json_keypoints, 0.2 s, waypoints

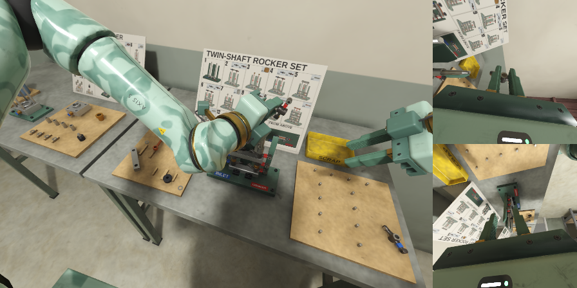R 463 -179 231, 23 51 -83, -97 15 -18, 34. L 510 -3 278, 86 -49 -11, -4 -30 95, 17. Base. Camera 144 22 522, 66 19 -72, 27 -96 0
{"right": {"points": [434.8, -240.4, 330.2, 489.1, -183.0, 235.8, 436.3, -174.6, 226.2]}, "left": {"points": [406.7, 55.8, 292.2, 509.4, -8.9, 296.1, 510.9, 2.0, 260.9]}, "base": [0.0, 0.0, 0.000]}

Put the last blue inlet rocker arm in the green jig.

{"right": {"points": [425.3, -300.6, 267.2, 466.1, -264.2, 157.0, 412.9, -270.9, 148.4]}, "left": {"points": [397.6, 34.8, 304.2, 507.0, -8.2, 276.1, 509.6, 17.8, 262.0]}, "base": [0.0, 0.6, 0.000]}
